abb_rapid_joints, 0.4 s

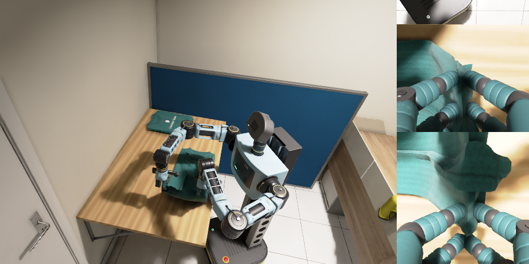R joints 95 26 -86 77 93 -97 -7, 539 -109 185, 0 0 -100, 52 86 0, 2, tips 19 -3 130, 19 16 131, -19 6 132, -19 -3 132. L joints 92 21 -80 114 -84 99 152, 348 7 185, 0 0 -100, 52 85 0, 2, tips 19 7 131, 19 -11 131, -19 -10 131, -19 10 131. Torso joints 635. Base. Camera 732 730 1259, -32 -71 -62, -93 35 8
T_ROB_R: MoveAbsJ [95.4,25.6,-86.4,77.2,93.5,-96.9,-6.8], vmax, fine, tool0;
T_ROB_R: g_MoveTo 2.4;
T_ROB_R: Set_thumb [18.5,-2.9,130.1];
T_ROB_R: Set_index [18.6,15.7,130.7];
T_ROB_R: Set_middle [-18.6,5.7,132.0];
T_ROB_R: Set_ring [-18.6,-3.4,132.1];
T_ROB_L: MoveAbsJ [92.2,20.9,-80.4,114.0,-83.9,98.9,152.4], vmax, fine, tool0;
T_ROB_L: g_MoveTo 2.4;
T_ROB_L: Set_thumb [18.7,7.5,130.7];
T_ROB_L: Set_index [18.6,-11.1,131.1];
T_ROB_L: Set_middle [-18.6,-10.0,131.2];
T_ROB_L: Set_ring [-18.6,9.7,131.3];
Set_torso [634.7];
Set_base [0.0,0.0,0.0];

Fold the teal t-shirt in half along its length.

T_ROB_R: MoveAbsJ [95.4,26.3,-86.3,78.2,93.5,-96.8,-6.5], vmax, fine, tool0;
T_ROB_R: g_MoveTo 0.0;
T_ROB_R: Set_thumb [18.5,24.6,110.4];
T_ROB_R: Set_index [18.6,-26.9,100.1];
T_ROB_R: Set_middle [-18.6,-36.3,94.9];
T_ROB_R: Set_ring [-18.6,38.4,93.2];
T_ROB_L: MoveAbsJ [92.4,20.4,-80.4,114.1,-83.9,99.0,153.0], vmax, fine, tool0;
T_ROB_L: g_MoveTo 0.0;
T_ROB_L: Set_thumb [18.8,-22.3,110.8];
T_ROB_L: Set_index [18.6,31.5,96.6];
T_ROB_L: Set_middle [-18.6,32.7,95.8];
T_ROB_L: Set_ring [-18.6,-33.4,95.9];
Set_base [-6.3,-9.6,0.0];
